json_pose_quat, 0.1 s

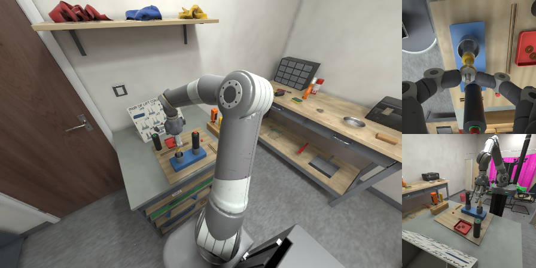R 541 -109 1077, 0 0 -100, 98 -21 0, 18, tips 0 -23 158, 30 105 171, 0 19 160, -30 105 171. Camera 7 107 1658, 59 -44 -68, -60 -80 0
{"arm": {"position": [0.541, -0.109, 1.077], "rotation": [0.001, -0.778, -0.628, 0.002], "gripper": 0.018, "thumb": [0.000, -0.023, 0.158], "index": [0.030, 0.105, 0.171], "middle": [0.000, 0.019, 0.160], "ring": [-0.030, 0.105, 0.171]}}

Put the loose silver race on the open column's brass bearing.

{"arm": {"position": [0.541, -0.109, 1.083], "gripper": 0.017, "index": [0.030, 0.106, 0.170]}}
